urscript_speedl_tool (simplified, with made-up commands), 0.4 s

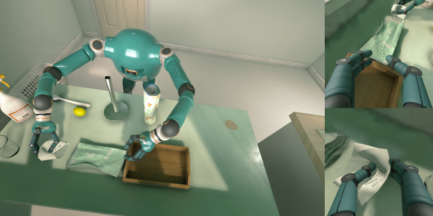R -485 734 255, 5 66 -75, -94 -22 -26, 15, tips 0 -15 146, 12 17 147, -12 17 147. L -91 662 241, -75 63 -20, -26 0 96, 31, tips 0 25 146, 12 -23 147, -12 -23 147. Camera 1511, 8 80 60, 100 -10 0

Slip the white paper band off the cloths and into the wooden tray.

right: speedl(in_tool([0.000, -0.001, -0.001, 0.00, 0.00, 0.00]), a=5)
right: rq_move(255)
right: set_thumb([0.000, 0.018, 0.000])
right: set_index([0.000, -0.014, 0.000])
right: set_middle([0.000, -0.014, 0.000])
left: speedl(in_tool([0.000, 0.000, 0.000, 0.00, 0.00, 0.00]), a=5)
left: rq_move(193)
left: set_thumb([0.000, 0.000, 0.000])
left: set_index([0.000, 0.000, 0.000])
left: set_middle([0.000, 0.000, 0.000])
